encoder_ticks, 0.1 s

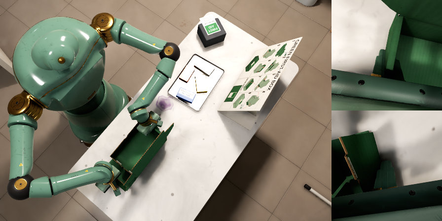R joints 119 47 -121 107 -122 80 -141, 552 -267 754, 14 -11 -98, 0 -99 11, 0. L joints 107 20 -107 108 81 -90 123, 564 52 760, 48 2 -88, 0 -100 -2, 9. Torso joints 163. Base. Camera 794 -154 2093, -19 23 -95, 79 62 -1
3407,2580,674,3265,656,2964,440,0,3264,2279,827,3276,2969,1018,3449,9,163,0,0,2048

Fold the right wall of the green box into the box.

3407,2606,694,3272,680,2941,424,0,3259,2256,804,3264,2953,991,3482,5,162,0,0,2048
